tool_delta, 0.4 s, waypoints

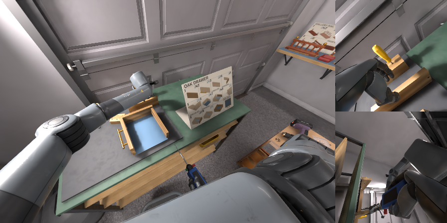R 123 578 101, -50 -3 87, -71 -56 -43, 34, tips 1 21 121, 25 67 124, 6 78 124, -14 68 121. L -172 503 576, 0 100 0, 47 0 -88, 40, tips 17 -18 124, 26 -75 124, 6 -76 125, -15 -75 121. Base. Camera 634, 0 75 66, 100 0 0

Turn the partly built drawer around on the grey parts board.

R499500500500500500486t514544483i498477491m500485496r501494498 L499502512500500500493t501492499i500504500m500503500r500505500 B500500500
